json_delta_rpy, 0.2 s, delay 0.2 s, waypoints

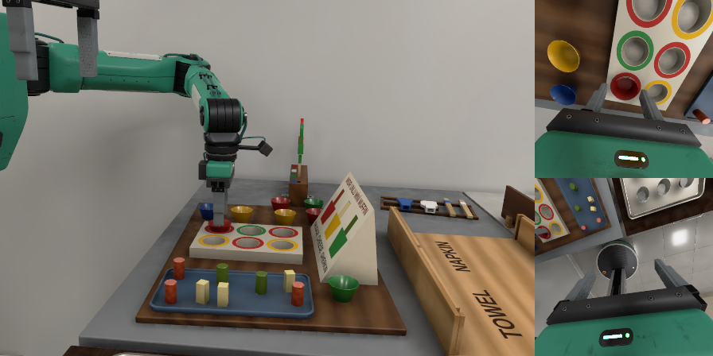R 444 -170 366, 0 0 -100, 0 -100 0, 110. L 537 213 64, 0 0 -100, 16 -99 0, 60. Base. Camera 786 -683 386, -16 95 -25, 98 18 4

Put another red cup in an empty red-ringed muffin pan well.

{"right": {"position": {"x": 0.4, "y": 0.4, "z": -0.3}, "rotation": {"roll": 0.0, "pitch": -0.1, "yaw": 0.0}}, "left": {"position": {"x": 33.7, "y": 77.8, "z": 19.5}, "rotation": {"roll": 0.1, "pitch": -0.1, "yaw": -0.2}}, "base": {"forward": 1.0, "left": -0.3, "turn_left": 0.0}}
